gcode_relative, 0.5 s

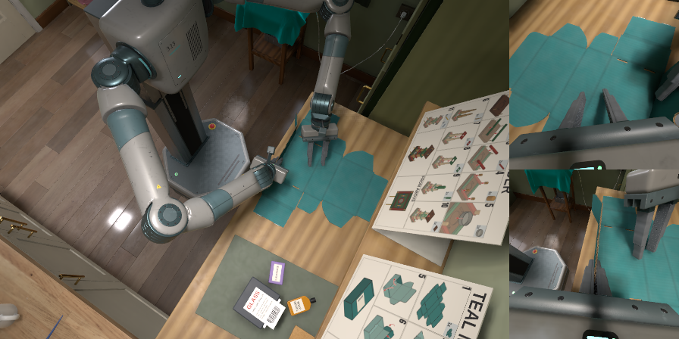R 532 -50 933, -3 64 -77, 100 5 0, 3. L 664 24 926, 29 -41 -86, -81 -58 0, 42. Base. Camera 707 -497 2053, -20 30 -93, 85 52 -1

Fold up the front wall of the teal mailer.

T1 G91 G1 X-26.4 Y2.1 Z0.5 A-0.4 B0.2 C-0.9 S0.4
T2 G91 G1 X-50.1 Y79.1 Z24.8 A-8.7 B-5.5 C-11.3 S83.5
